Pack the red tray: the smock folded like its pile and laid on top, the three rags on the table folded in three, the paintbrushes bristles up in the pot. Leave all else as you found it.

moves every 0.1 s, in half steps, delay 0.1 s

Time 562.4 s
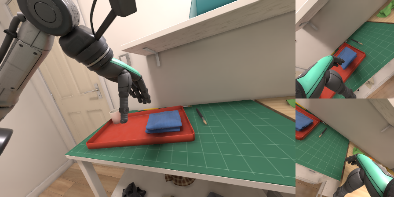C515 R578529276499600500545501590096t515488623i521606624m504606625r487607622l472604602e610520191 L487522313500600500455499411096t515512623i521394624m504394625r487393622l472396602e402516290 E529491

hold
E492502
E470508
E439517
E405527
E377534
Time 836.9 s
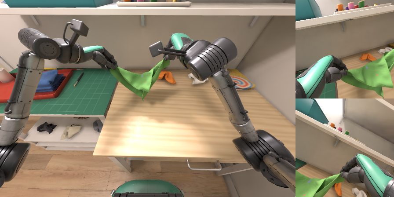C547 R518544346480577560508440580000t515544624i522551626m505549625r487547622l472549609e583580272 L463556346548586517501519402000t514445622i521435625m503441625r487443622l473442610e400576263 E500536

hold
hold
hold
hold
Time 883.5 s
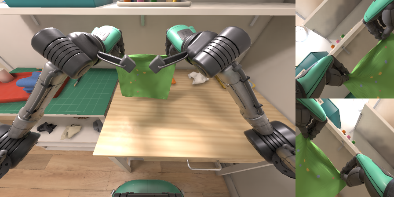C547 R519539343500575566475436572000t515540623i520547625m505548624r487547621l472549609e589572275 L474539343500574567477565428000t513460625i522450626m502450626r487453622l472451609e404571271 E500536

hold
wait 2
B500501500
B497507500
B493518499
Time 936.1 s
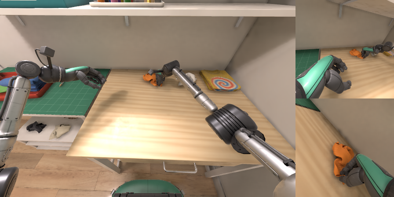C547 R518611390500600506474494596001t515533626i521547624m504551626r488547622l472552610e561568288 L444574342570571496494500400036t515479624i521427625m504428625r487427622l473425609e398584248 E500536

Rt504536484i498484492m501490495
hold
hold
hold
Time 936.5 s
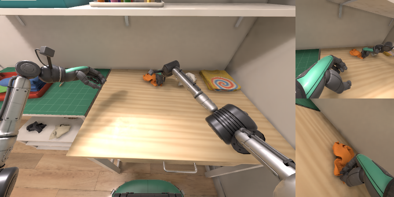C547 R518611390500600506474494596000t515537625i521547625m505548624r488547622l472549609e561568288 L444574342570571496494500400036t515479624i521427625m504428625r487427622l473425609e398584248 E500536

hold
R500490492504500500500
R499472486508500500500
R497458482510500499500
R497454480510500499500
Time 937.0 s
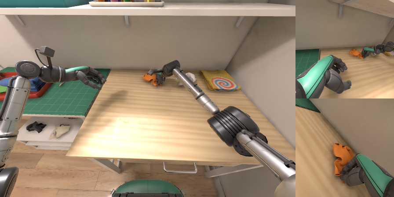C547 R518608388500600509474491596000t515537625i521547625m505548624r488547622l472549609e565571285 L444574342570571496494500400036t515479624i521427625m504428625r487427622l473425609e398584248 E500536

R497456480512500499500
R497460484510500499500e524504491
R497474490506500500500e516498497
hold
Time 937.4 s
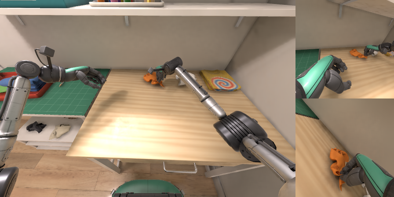C547 R518600385500599517474484595000t515537625i521547625m505548624r488547622l472549609e569572284 L444573342570571496494500400036t515479624i521427625m504428625r487427622l473425609e398584248 E500536

hold
hold
hold
hold
R493478480508502500500
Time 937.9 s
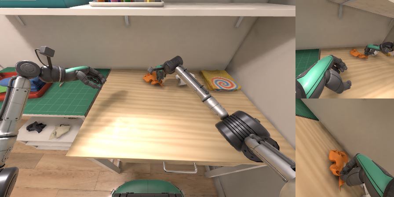C547 R517599384500599517474483595000t515537625i521547625m505548624r488547622l472549609e570572284 L444574342570571496494500400036t515479624i521427625m504428625r487427622l473425609e398584248 E500536

R488458463514502499500
R486448453518502499500
R486446453518502499500
R484448455516502499500
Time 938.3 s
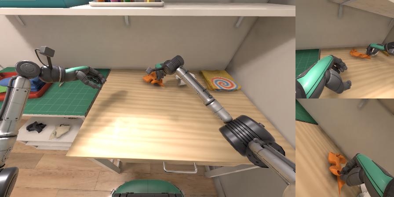C547 R516592379500597526475475594000t515537625i521547625m505547624r488547622l472549609e574575281 L444574342570571496494500400036t515479624i521427625m504428625r487427622l473425609e398584248 E500536

R484450457516502499500
R484448457516502499500
R484448455516502501500
R486446457516502503500
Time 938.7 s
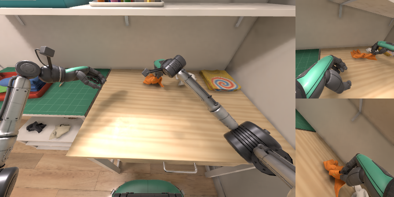C547 R512579368500592539477462590000t515537625i521547625m505547624r488547622l472549609e578578277 L444574342570571496494500400036t515479624i521427625m504428625r487427622l473425609e398584248 E500536

R486446459516500505500
R486444463516500509500e512502491
R488444463516500509500
R488444463516500509500
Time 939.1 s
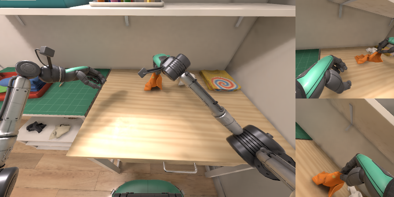C547 R510567360496587550480450584000t515537625i521547625m505547624r488547622l472549609e580579275 L444574342570571496494500400036t515479624i521427625m504428625r487427622l473425609e398584248 E500536

R488444463516500509500
R486444465516500509500
R486442467516498509500
R488438471514498507500
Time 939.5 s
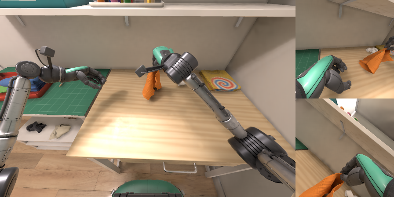C547 R508557354490580559483441579000t515537625i521547625m505547624r488547622l472549609e580580274 L444574342570571496494500400036t515479624i521427625m504428625r487427622l473425609e398584248 E500536

R489436475512500503500
R489436479510500501500
R489436483508500502500e489476527
R491434482508500502500
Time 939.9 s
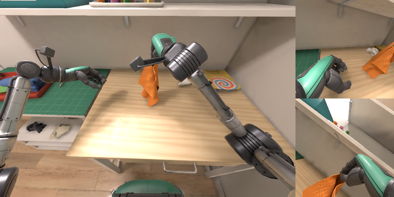C547 R505541348487574566486433572000t515537625i521547625m505547624r488547622l472549609e577577278 L444574342570571496494500400036t515479624i521427625m504428625r487427622l473425609e398584248 E500536

R491438484508500502500
R495462490
R498486496502500500500
hold
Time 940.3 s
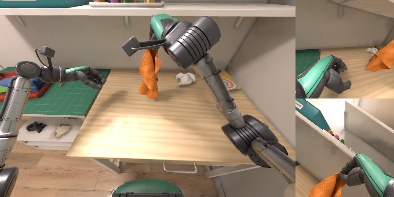C547 R504531346486571569486430570000t515537625i521547625m505547624r488547622l472549609e575573282 L444574342570571496494500400036t515479624i521427625m504428625r487427622l473425609e398584248 E500536

hold
hold
hold
hold
